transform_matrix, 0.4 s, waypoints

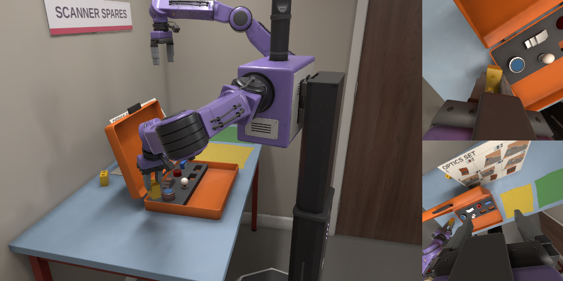R 581 -83 1296, 0 0 -100, 0 -100 0, 94. L 379 308 932, 20 -11 -97, -48 -88 0, 29. Base. Camera -248 1038 1453, 44 -82 -36, -88 -47 -2
right matrix: 1.000 0.000 0.000 0.581 0.000 -1.000 -0.001 -0.083 0.000 0.001 -1.000 1.296; gripper: 0.094
left matrix: 0.854 -0.479 0.203 0.379 -0.466 -0.878 -0.107 0.308 0.229 -0.003 -0.973 0.932; gripper: 0.029
base: 0.000 0.000 0.000

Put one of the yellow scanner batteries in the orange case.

right matrix: 1.000 0.000 0.000 0.582 0.000 -1.000 0.000 -0.083 0.000 0.000 -1.000 1.295
left matrix: 0.529 -0.841 0.112 0.393 -0.822 -0.541 -0.180 0.141 0.212 0.003 -0.977 0.938; gripper: 0.019
